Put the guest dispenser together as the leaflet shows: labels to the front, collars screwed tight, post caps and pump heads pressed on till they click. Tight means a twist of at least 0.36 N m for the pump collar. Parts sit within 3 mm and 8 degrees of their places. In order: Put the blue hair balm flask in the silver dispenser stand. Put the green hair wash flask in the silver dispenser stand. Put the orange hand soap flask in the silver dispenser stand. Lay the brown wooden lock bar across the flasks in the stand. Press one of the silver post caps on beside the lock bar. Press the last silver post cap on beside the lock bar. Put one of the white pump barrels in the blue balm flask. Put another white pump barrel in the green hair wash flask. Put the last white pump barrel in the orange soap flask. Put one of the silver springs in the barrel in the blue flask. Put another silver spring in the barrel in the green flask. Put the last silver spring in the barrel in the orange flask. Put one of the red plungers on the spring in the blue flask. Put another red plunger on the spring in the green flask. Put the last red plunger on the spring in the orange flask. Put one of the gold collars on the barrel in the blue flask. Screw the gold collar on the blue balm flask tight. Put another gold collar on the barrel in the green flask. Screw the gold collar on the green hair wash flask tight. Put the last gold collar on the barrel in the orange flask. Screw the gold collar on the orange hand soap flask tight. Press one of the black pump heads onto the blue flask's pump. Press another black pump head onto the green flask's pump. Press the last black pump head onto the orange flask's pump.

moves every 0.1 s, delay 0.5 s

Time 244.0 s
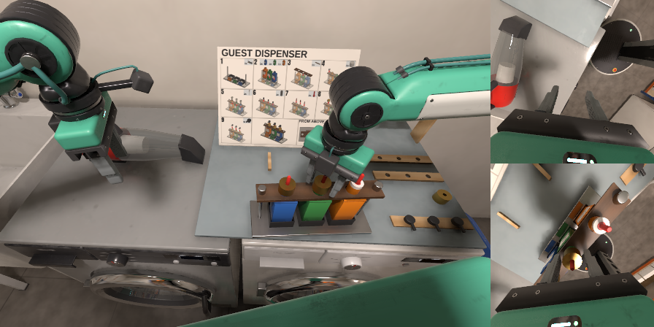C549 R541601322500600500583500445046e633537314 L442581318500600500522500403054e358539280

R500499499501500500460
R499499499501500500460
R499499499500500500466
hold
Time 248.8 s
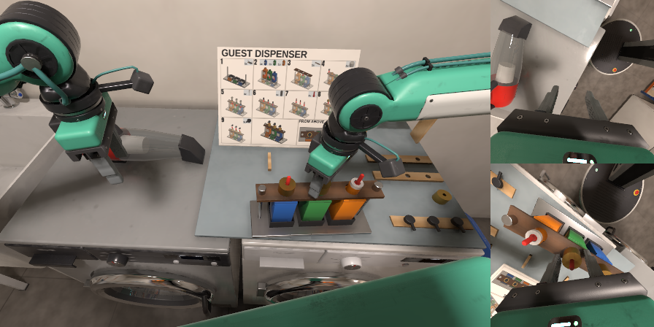C549 R541602322500600500438501422046e632535314 L442581318500600500522500403054e358539280

R500500498500441501500e500502500
R500500498500442500500
R499499499500442500500
R499499499500442500500
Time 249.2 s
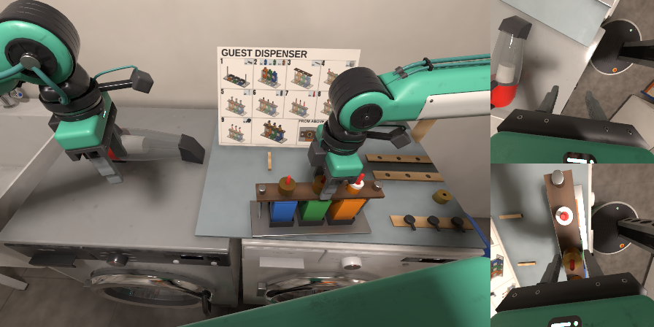C549 R541602322500600500517500402046e632536314 L442581318500600500522500403054e358539280

R500499499500446501500e501503500
R500499499500465501500
hold
hold
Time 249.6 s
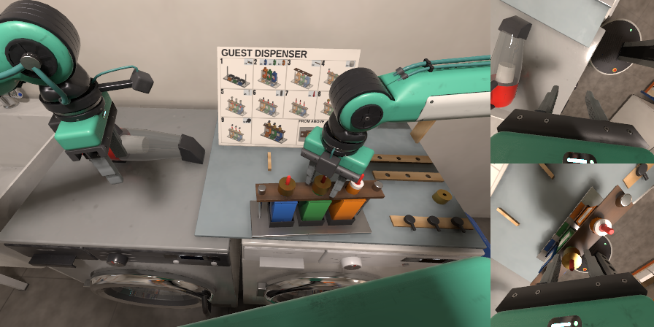C549 R541602322500600500586500449046e633537314 L442581318500600500522500403054e358539280

hold
R500500499500500500460
R500500499500500500460
R500499499500500500462
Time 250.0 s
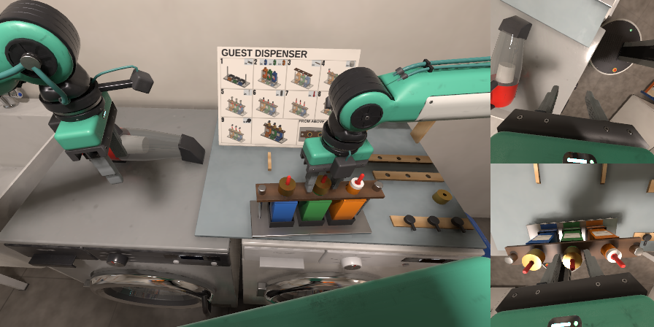C549 R541602322500600500598500518046e633539314 L442581318500600500522500403054e358539279

hold
R500500499500513500500
R501501499500535499500
R501502499500552499500e500496500
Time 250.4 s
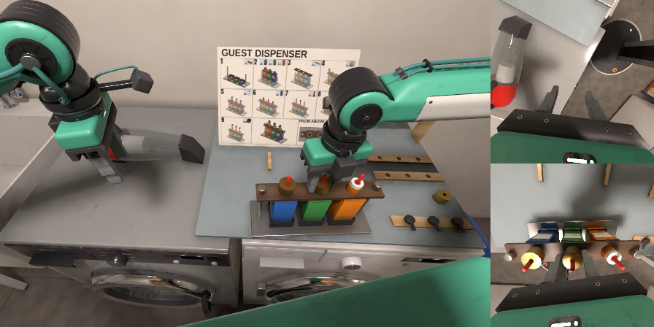C549 R541602322500600500598500520033e633539314 L442581318500600500522500403054e358539280

R501502499500558499500
R501502499500559499500
R501502499500559499500e499498501
R501502499500559498500
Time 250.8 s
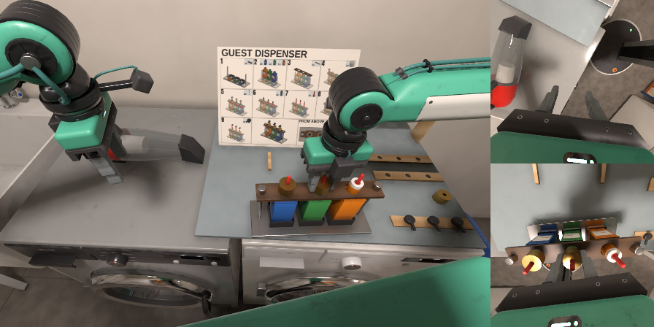C549 R541602322500600500600500506033e633539314 L442581318500600500522500403054e358539280

R501502499500559498500
R501502499499558499500e498496501
R501502498500559499500
R501502498500559499500
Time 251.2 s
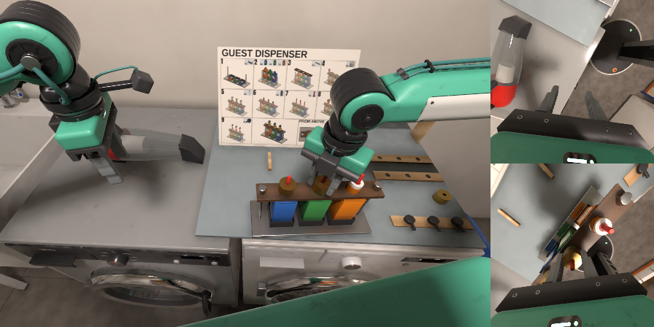C549 R541602322499600500572501430033e633538314 L442581318500600500522500403054e358539280

R501502498499559499500e499497501
R501502498499559500500
R501502498500559499500
R501502498499559499500e499495501
